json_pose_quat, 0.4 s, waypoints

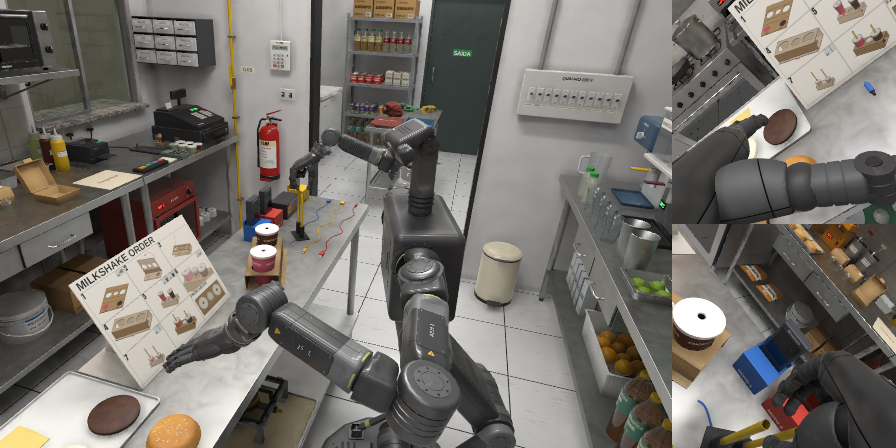R 348 -576 1106, 0 0 -100, 100 8 0, 26, tips 15 26 124, 23 67 125, 6 67 125, -10 40 66, -22 39 60. L 435 376 1052, 0 0 -100, -97 26 0, 96, tips 115 7 57, 26 -141 100, 5 -153 102, -17 -145 98, -38 -123 84. Base. Camera 221 1055 1709, 0 -91 -42, -100 -1 4
{"right": {"position": [0.348, -0.576, 1.106], "rotation": [0.001, -0.677, -0.736, 0.001], "gripper": 0.026, "thumb": [0.015, 0.026, 0.124], "index": [0.023, 0.067, 0.125], "middle": [0.006, 0.067, 0.125], "ring": [-0.010, 0.040, 0.066], "little": [-0.022, 0.039, 0.060]}, "left": {"position": [0.435, 0.376, 1.052], "rotation": [0.001, 0.608, -0.794, -0.001], "gripper": 0.096, "thumb": [0.115, 0.007, 0.057], "index": [0.026, -0.141, 0.100], "middle": [0.005, -0.153, 0.102], "ring": [-0.017, -0.145, 0.098], "little": [-0.038, -0.123, 0.084]}, "base": [0.000, 0.000, 0.000]}

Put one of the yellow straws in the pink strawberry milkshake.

{"right": {"position": [0.351, -0.576, 1.066], "thumb": [0.015, 0.026, 0.125], "index": [0.023, 0.067, 0.126], "middle": [0.006, 0.066, 0.125], "ring": [-0.010, 0.040, 0.067], "little": [-0.021, 0.039, 0.060]}, "left": {"thumb": [0.115, 0.008, 0.057], "middle": [0.004, -0.154, 0.101], "ring": [-0.017, -0.145, 0.097], "little": [-0.038, -0.123, 0.085]}}
